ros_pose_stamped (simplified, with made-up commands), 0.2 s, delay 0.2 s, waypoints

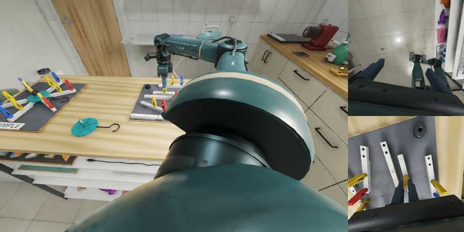R 380 -620 77, 2 0 -100, 35 -94 1, 11. L 292 319 164, 0 0 -100, 0 -100 0, 110. Base. Head -65 45. Camera 64 -74 458, 30 -64 -70, -90 -43 0
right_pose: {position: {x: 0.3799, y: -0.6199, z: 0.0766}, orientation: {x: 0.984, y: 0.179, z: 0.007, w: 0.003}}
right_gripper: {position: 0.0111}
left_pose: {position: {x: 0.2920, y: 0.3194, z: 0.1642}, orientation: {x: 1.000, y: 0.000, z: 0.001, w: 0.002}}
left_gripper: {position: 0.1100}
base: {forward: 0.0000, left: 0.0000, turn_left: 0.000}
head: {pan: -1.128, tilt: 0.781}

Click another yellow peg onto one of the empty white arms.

right_pose: {position: {x: 0.3789, y: -0.6199, z: 0.0739}, orientation: {x: 0.984, y: 0.179, z: 0.004, w: 0.002}}
right_gripper: {position: 0.0003}
left_pose: {position: {x: 0.2927, y: 0.3194, z: 0.1647}, orientation: {x: 1.000, y: 0.000, z: 0.000, w: 0.000}}
base: {forward: -0.0002, left: -0.0004, turn_left: 0.001}
head: {pan: -1.125, tilt: 0.781}
